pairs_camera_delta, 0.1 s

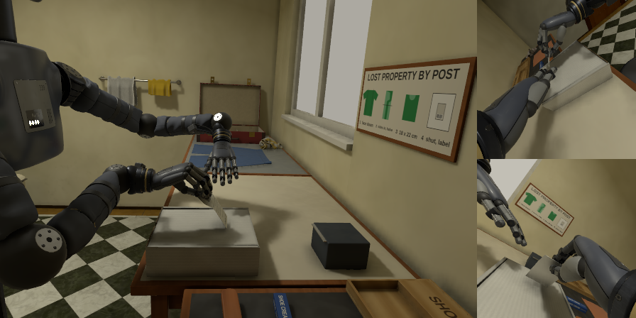R -84 87 808, 75 61 25, 65 -74 -16, 0, tips 16 40 123, 21 51 126, 5 52 124, -12 47 121, -28 49 110. L -69 77 1001, -4 99 10, -11 -11 99, 29, tips 56 -104 74, 27 -143 97, 4 -153 102, -17 -144 98, -40 -121 88. Base. Camera 442, 5 -97 -23

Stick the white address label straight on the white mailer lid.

R: position x=-1 y=+7 z=+2 rotation rx=-0.1 ry=+0.0 rz=+0.0 thumb thumb_x=+2 thumb_y=+8 thumb_z=-3 index index_x=-1 index_y=-6 index_z=-3 middle middle_x=+0 middle_y=-3 middle_z=-2 ring ring_x=+0 ring_y=+1 ring_z=+1 little little_x=+0 little_y=+0 little_z=+0 | L: position x=+0 y=+6 z=-2 rotation rx=-0.7 ry=+0.0 rz=-0.2 grip=-1 thumb thumb_x=+0 thumb_y=+0 thumb_z=+0 index index_x=+0 index_y=+0 index_z=+0 middle middle_x=+0 middle_y=+0 middle_z=+0 ring ring_x=+0 ring_y=+0 ring_z=+0 little little_x=+0 little_y=-2 little_z=-3 | base forward=+0 left=+0 turn_left=+0.0
